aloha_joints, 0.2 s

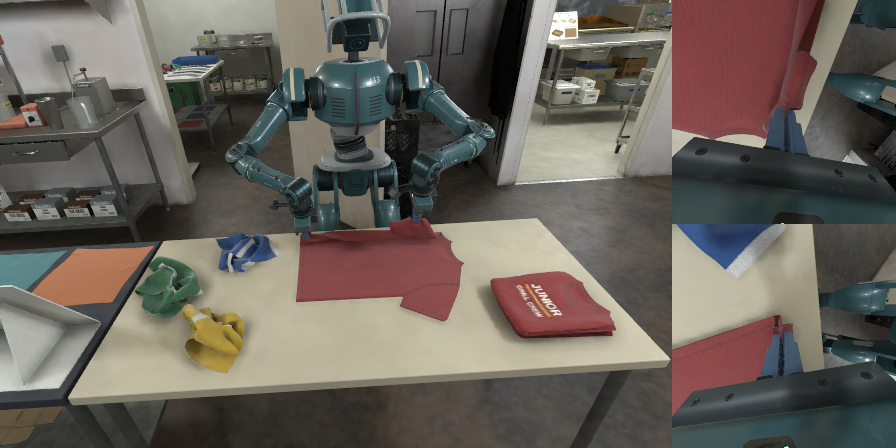R joints 56 35 -67 83 78 -105 -45, 430 -200 858, -37 0 -93, -93 1 37, 4. L joints 66 29 -72 83 81 -104 -39, 456 149 904, -28 1 -96, -96 1 28, 4. Torso joints 429. Base. Camera 1442 -120 1524, -85 2 -53, 5 100 -5
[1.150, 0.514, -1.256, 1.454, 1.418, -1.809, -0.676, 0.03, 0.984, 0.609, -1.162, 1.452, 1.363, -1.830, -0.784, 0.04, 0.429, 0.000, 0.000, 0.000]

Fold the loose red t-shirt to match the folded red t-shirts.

[1.165, 0.432, -1.275, 1.255, 1.413, -1.809, -0.783, 0.00, 1.015, 0.576, -1.202, 1.357, 1.408, -1.835, -0.826, 0.00, 0.429, 0.000, 0.000, 0.000]
